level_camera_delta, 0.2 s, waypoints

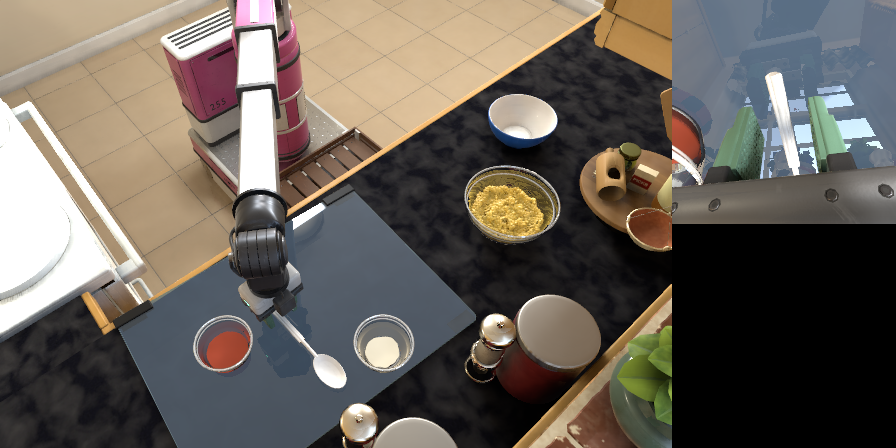R -144 842 438, 0 100 0, 75 0 66, 40. Camera 1790, -4 80 60, 100 4 0

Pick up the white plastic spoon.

R499510500
